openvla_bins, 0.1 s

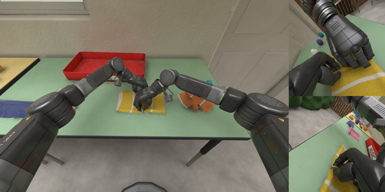R -10 67 614, -7 71 70, -100 -2 -8, 2, tips 13 41 122, 20 57 124, 5 58 124, -13 55 122, -28 56 109. L -18 -4 679, 8 71 70, -99 10 1, 2, tips 16 -41 122, 21 -57 125, 4 -59 124, -13 -55 121, -27 -57 110. Base. Head 0 40. Camera 512, 0 -68 -74

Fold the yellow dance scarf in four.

128 128 128 128 128 128 0 128 130 128 128 128 128 128 127 128 128 128 128 128 127 128 128 128 128 128 128 128 1 128 128 128 128 128 128 128 128 128 128 128 128 128 128 128 128 128 128 128 128
